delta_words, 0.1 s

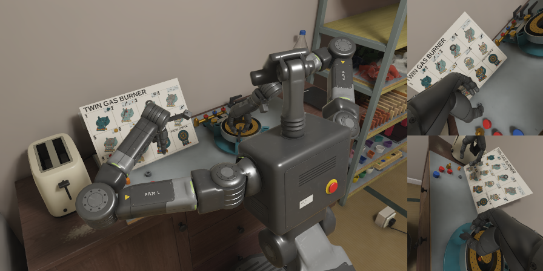R 106 705 1005, 0 100 7, -99 -1 17, 18, tips 15 30 124, 24 63 125, 7 64 125, -10 41 64, -22 40 58. L -185 680 881, 0 100 0, 29 0 -96, 34, tips 15 -23 124, 23 -71 126, 6 -71 126, -10 -40 66, -22 -39 60. Base. Camera 847, -3 59 81, 100 5 0

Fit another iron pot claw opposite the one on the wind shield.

R right 1 up 10 away 2 tipaway 0 open 4t500498500i500502500m500502500r500500501l500500500 L right 0t500501500r500500500l500500500 B500500500
